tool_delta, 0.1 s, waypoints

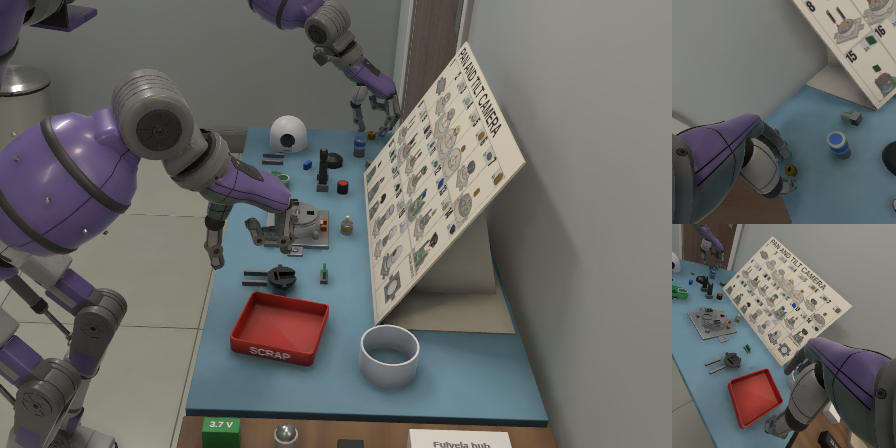R -71 481 663, -1 100 0, 91 1 42, 46, tips 15 5 124, 15 88 125, 7 44 74, -10 40 66. L 108 608 1284, 0 100 0, -99 0 17, 26, tips 15 -26 124, 24 -67 125, 6 -68 126, -10 -40 66. Base. Camera 633, 3 55 83, 100 -6 0

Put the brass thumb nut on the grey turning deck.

R501500499500500500501t500500500i500500500m500500499r500500500 L501500509500500501499t500501500i500500500m500500500r499500499 B500500500
